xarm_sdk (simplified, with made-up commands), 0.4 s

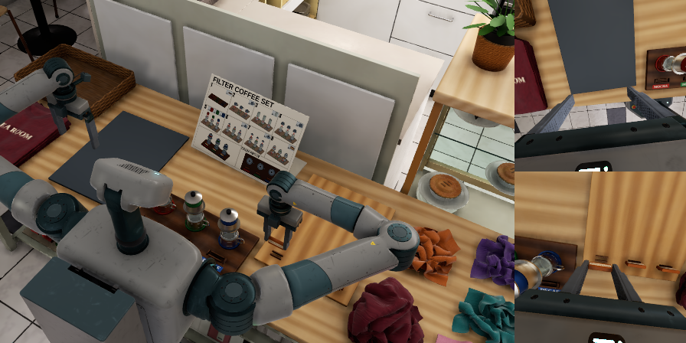R 462 -177 93, 0 0 -100, -5 -100 0, 55. L 423 543 236, 0 0 -100, 0 -100 0, 128. Base. Camera -389 -498 1381, 62 29 -73, 46 -89 3
right.set_servo_cartesian([461.6, -177.0, 92.6, 179.9, -0.1, -2.7])
right.set_gripper_position(368)
left.set_servo_cartesian([422.7, 542.9, 236.0, 179.9, 0.1, 0.1])
left.set_gripper_position(850)
base.move(0.0, 0.0, 0.0)

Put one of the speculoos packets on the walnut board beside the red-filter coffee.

right.set_servo_cartesian([449.7, -119.2, 185.8, 179.8, 0.0, -2.7])
right.set_gripper_position(348)
left.set_servo_cartesian([422.5, 543.3, 235.5, 179.9, 0.1, 0.1])
base.move(-0.1, 0.1, 0.0)
